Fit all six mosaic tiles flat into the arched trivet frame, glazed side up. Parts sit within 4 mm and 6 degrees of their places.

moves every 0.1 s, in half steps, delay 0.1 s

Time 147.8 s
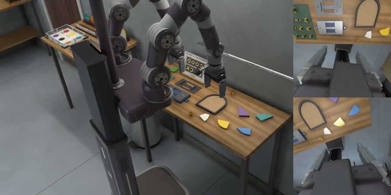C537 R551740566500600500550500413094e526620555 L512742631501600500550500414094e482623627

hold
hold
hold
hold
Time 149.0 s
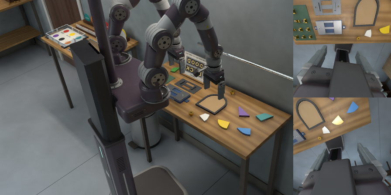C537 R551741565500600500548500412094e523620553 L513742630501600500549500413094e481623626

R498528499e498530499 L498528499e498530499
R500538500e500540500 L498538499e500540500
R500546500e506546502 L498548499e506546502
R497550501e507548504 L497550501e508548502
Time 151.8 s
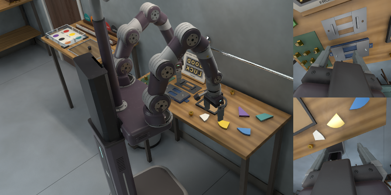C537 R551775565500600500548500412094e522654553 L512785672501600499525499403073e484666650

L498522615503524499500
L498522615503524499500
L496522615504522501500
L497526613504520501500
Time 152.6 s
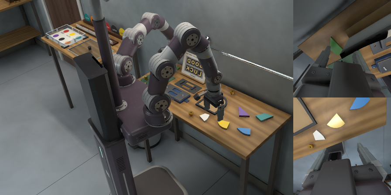C537 R551775565500600500548500412094e522654553 L511796717500600499497499400073e481690678

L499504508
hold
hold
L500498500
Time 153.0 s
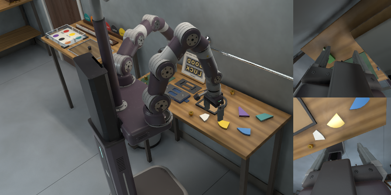C537 R551775565500600500548500412094e522654553 L511798721500600500495500400073e481694680

hold
hold
L494488504
L485472514500502500500
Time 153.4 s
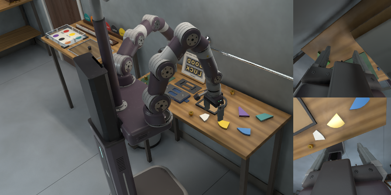C537 R551775565500600500548500412094e522654553 L511798722500600500495500400073e481694680

L463472536500506500500
L438486560500510500500
L437506566500512500500
L449522553502510501500
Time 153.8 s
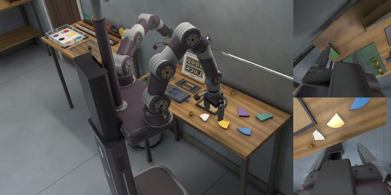C537 R551775565500600500548500412094e522654553 L502794732500600500489500401073e476693683

L469522532
L488508511
hold
L499496496500500500500
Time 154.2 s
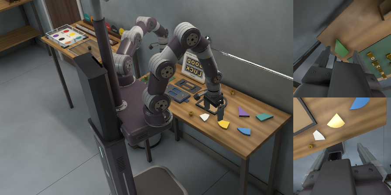C537 R551775565500600500548500412094e522654553 L496798738500600500486500401073e472699688

L499498497
hold
L498504499
L499510497500502500492
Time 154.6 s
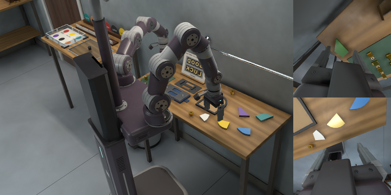C537 R551775565500600500548500412094e522654553 L496798738500600500486500401073e472699688

L499516497
L501518498
L501514498
L499506497
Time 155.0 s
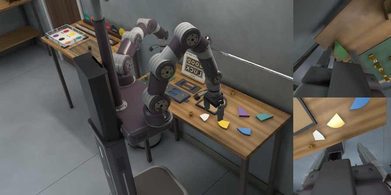C537 R551775565500600500548500412094e522654553 L496802738500600499485499401065e472702688

L499502497
hold
hold
L499496497502500501478
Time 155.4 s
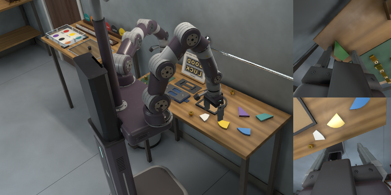C537 R551775565500600500548500412094e522654553 L496803738500600500485500401065e472703689

hold
hold
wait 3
L500498500500500500490
hold
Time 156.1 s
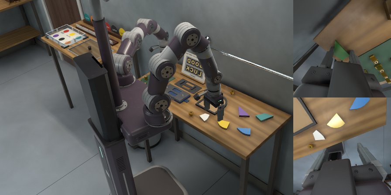C537 R551775565500600500548500412094e522654553 L496803738500600500485500401050e472703688

L499482496500498500500
L500458494500494500500
L510444470500488500500
L522446433500482500500
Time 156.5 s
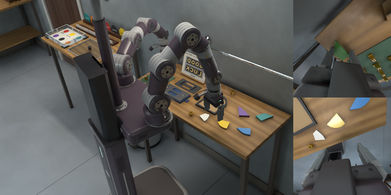C537 R551775565500600500548500412094e522654553 L496801738500600500486500401050e472699688

L530462407500478500500
L537480394498474499500
L538492390497470501500
L538498388497468501500
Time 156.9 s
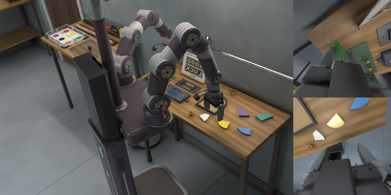C537 R551775565500600500548500412094e522654553 L502791723500600501501501400050e476685678

L540498389498466499500
L542496390498464499500
L542498390500464500500
L544498392500462500500
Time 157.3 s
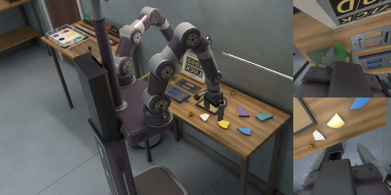C537 R551775565500600500548500412094e522654553 L512791696500600501529501404050e483678666

L545498393498462499500
L549498394498462499500
L553498395498462499500
L554496398498462499500
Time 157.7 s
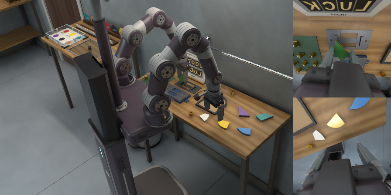C537 R551775565500600500548500412094e522654553 L521791675499600501552501415050e491675652

L556496398498462499500
L558498399498462499500
L558500399499464497500
L560500400501466498500
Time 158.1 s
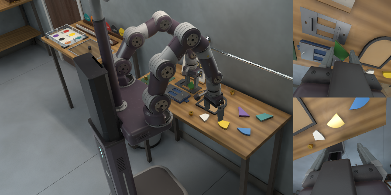C537 R551775565500600500548500412094e522654553 L535790650499600500577501436050e498675638

L562500400500468500500
L562502400498468499500
L558506405499472497500
L554514410499476497500
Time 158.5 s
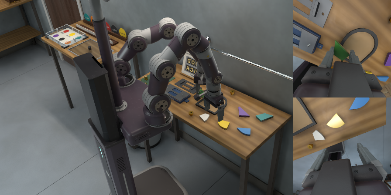C537 R551775565500600500548500412094e522654553 L549791628499600501591501458050e504680624

L544520424499480497500
L530526447499486497500
L516520471498492499500
L504508489
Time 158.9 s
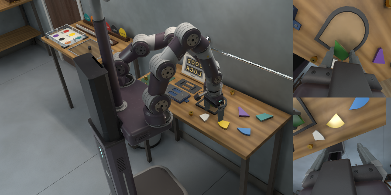C537 R551775565500600500548500412094e522654553 L558794613499600501596501471050e510689615

hold
hold
hold
hold
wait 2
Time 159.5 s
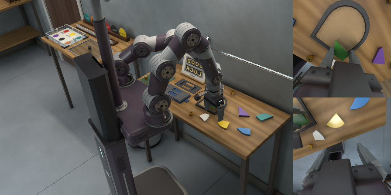C537 R551775565500600500548500412094e522654553 L559796610499600500596500473050e510690614

L497496501
hold
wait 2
L498502499
L496504499
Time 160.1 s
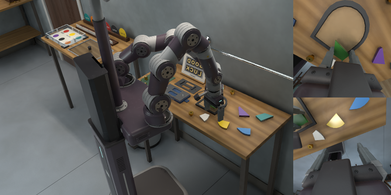C537 R551775565500600500548500412094e522654553 L559796611499600500596500473050e510690614

L496506499501502498500
L496506499
L496506499
L496508499
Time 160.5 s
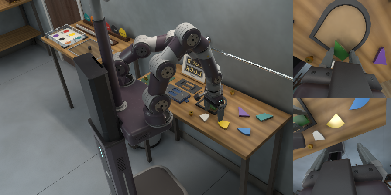C537 R551775565500600500548500412094e522654553 L559798610500600500596500472050e510691614

L498508499
L498506499
L498506499
L497504495
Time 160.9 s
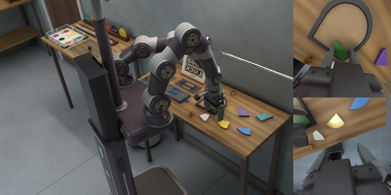C537 R551775565500600500548500412094e522654553 L559800610500600500596500472050e511692614

L497502495
L497502497500502500500
L498502499
L497498501500500500500
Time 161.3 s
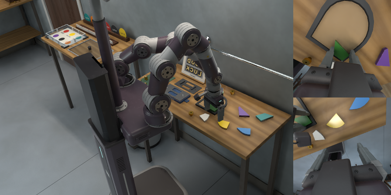C537 R551775565500600500548500412094e522654553 L559801609500600500596500472050e511693613

hold
hold
L498498499
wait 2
L498498499500500500510
L498498499500500500506
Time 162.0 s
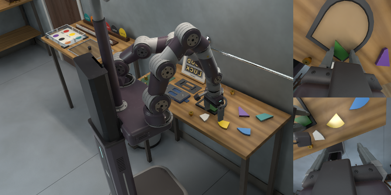C537 R551775565500600500548500412094e522654553 L559801609500600500596500472050e511693613

hold
L497498501
hold
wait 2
R497498501500500500481 L497484501
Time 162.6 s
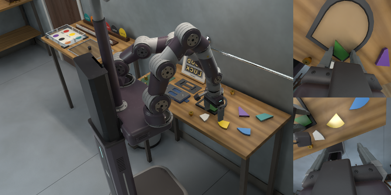C537 R551775565500600500548500412094e522654553 L559801609500600500596500472056e511693613

L497468501
L494452506500502500500
L484442518500506500538
L462448540500520500500
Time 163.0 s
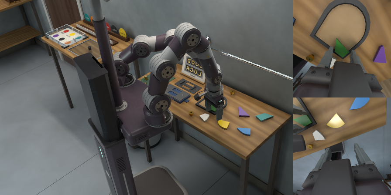C537 R551775565499600500548501412075e522654553 L559794610500600500596500471056e509688613

L440458560500534500500
L421464561499542502500
L410468551499546502500
L405470540500550500500
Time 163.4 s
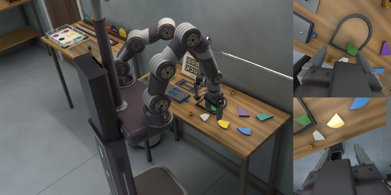C537 R551775565499600500548501412075e522654553 L549786619501600500589499454094e501675620

L403472534500550500500
L401476527501546503500
L403478521501542503500
L418484511499530502500
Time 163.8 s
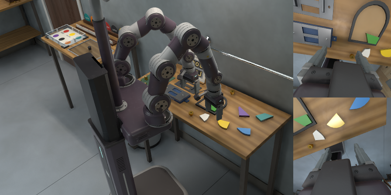C537 R551775565499600500548501412075e523654553 L526779628502600500563499422094e488663624

R497502503 L437488507499520502500
R493518523500502500500 L465494503501510503500
R485536546500504500500 L489498501
R481552565501508498500
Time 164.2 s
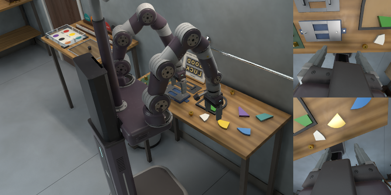C537 R551776566499600500548500412075e524656555 L513776630502600500549499413094e480657626

R477560577501510498500
R474564580500510500500
R473562575503510499500
R478554560503508499500
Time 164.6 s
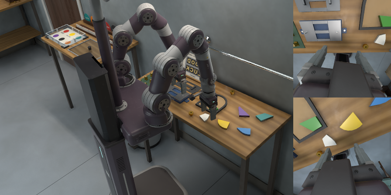C537 R546790583500600499542499409075e528666569 L513776630501600500549500413094e480657625

R486540544
R490522524503502499500
R496506507
hold
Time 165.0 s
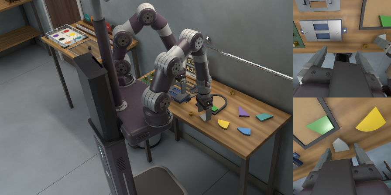C537 R542799593500600499538499408075e528674579 L513776630501600500549500413094e480657625

hold
L498498499
hold
hold
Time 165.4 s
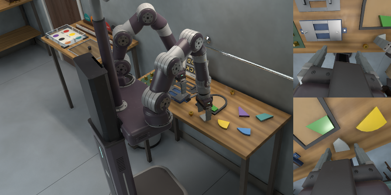C537 R543799593500600500538500407075e528674579 L513776630501600500549500413094e480657625

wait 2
R496506499
R496514499499500502492
R496518499
R498518499
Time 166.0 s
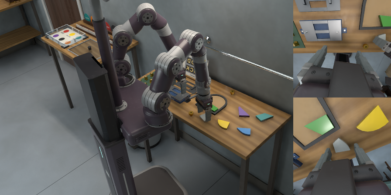C537 R542801593500600500538500407071e529676580 L513776630501600500549500413094e480657625

R498512499
R498504499
hold
R500498500501500498478
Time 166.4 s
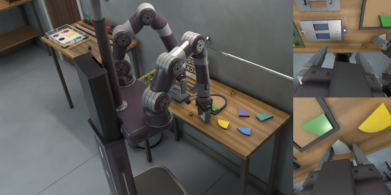C537 R542804593499600500538500407067e530678581 L513776630501600500549500413094e480657625

hold
hold
hold
hold
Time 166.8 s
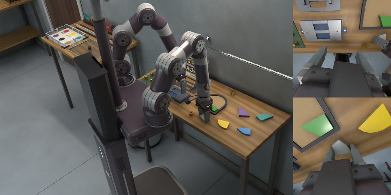C537 R542804593500600500538500407052e530678581 L513776630501600500549500413094e480657625

R498498499500500500490
hold
hold
R499474502500480500500
R500452506500458500500
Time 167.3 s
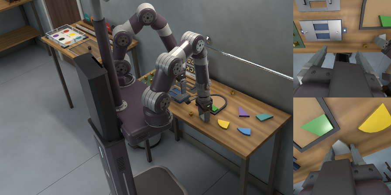C537 R542804593500600500538500407052e530678581 L513776630501600500549500413094e480657625

R505452518500438500500
R510462533499422502500
R515472543500416500500
R515484543500414500500
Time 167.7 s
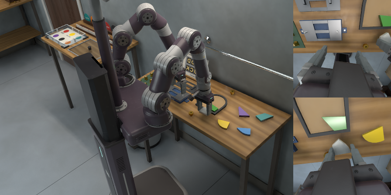C537 R543794597500600500575500434052e526671579 L513776630501600500549500413094e480657625

R515490543500414500500
R514494542500414500500
R514496540501414498500
R514498540501414498500
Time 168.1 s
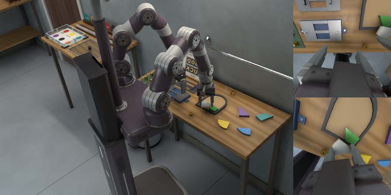C537 R547792607499600499600501495052e525673582 L513776630501600500549500413094e480657625

R514498542500414500500
R514498540500416500500
R516498541502416501500
R515500543502414501500
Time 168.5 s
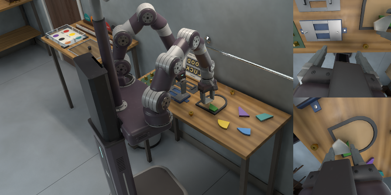C537 R550792615500600499586501550052e525677586 L513776630501600500549500413094e480657625

R514504547501414498500
R516508547501416498500
R517516545502422501500
R514522540502434501500
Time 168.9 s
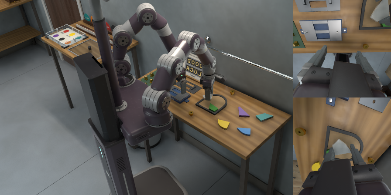C537 R554793627500600499529501596052e526683591 L513776630501600500549500413094e480657625

R507514523503462499500
R500504506501488498500
hold
R499498497
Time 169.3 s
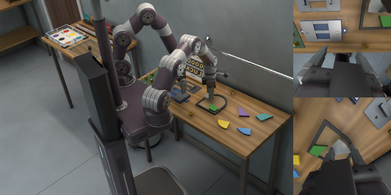C537 R556797633500600500498500600052e527688594 L513776630501600500549500413094e480657625

hold
R501502498
R499506497
R499506497
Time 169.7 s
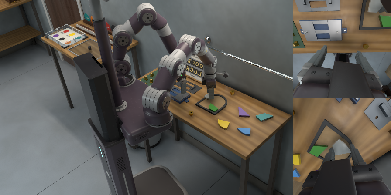C537 R556797633500600499498501600052e527689594 L513776630501600500549500413094e480657625

R499506497
R499506497
R498506499
R500506500
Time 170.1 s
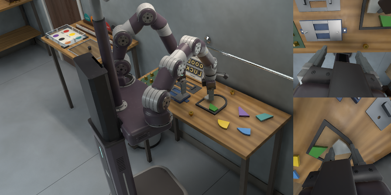C537 R556799632500600499498501600052e528690595 L513776630501600500549500413094e480657625

R500508500
R497506501
R497504503
R497502503
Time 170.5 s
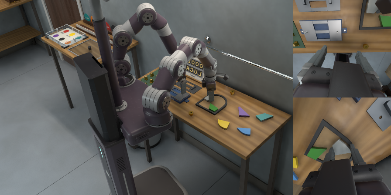C537 R556801633500600499498501600052e528692595 L513776630501600500549500413094e480657625

hold
R498500499
hold
R499498497
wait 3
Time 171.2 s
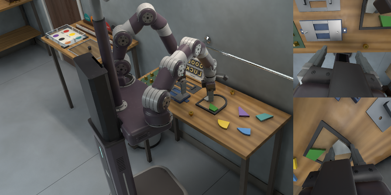C537 R556802633500600500498500600052e528692596 L513776630501600500549500413094e480657625

R498498499500500500510
R498498499502500501506
hold
hold
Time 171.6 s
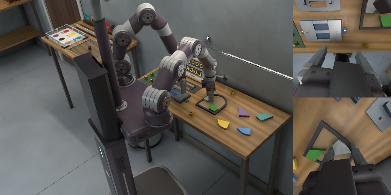C537 R556802633500600500498500600058e528692596 L513776630501600500549500413094e480657625

hold
hold
R499484497
R500472494
R504468474500506500500
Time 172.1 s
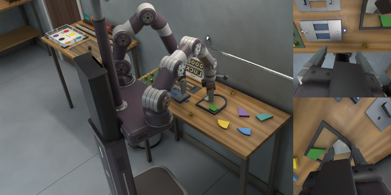C537 R556801633500600500498500600058e528691595 L513776630501600500549500413094e480657625

R509470448500512500518
R513480420500518500500
R518490399498524499500
R521496391498528499500
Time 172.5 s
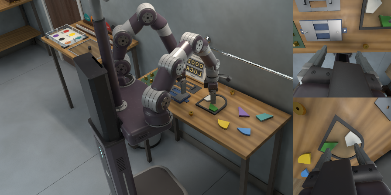C537 R559795620500600501509499600076e529683589 L513776630501600500549500413094e480657625

R521498391500532500500
R519500390500532500500
R519502390497530501500
R520506395497528501500
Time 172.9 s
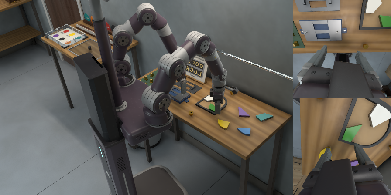C537 R563795596500600501532499595076e534676576 L513776630501600500549500413094e480657625

R518514401498526499500
R513526422498518499500
R509530446498512499500
R504520474
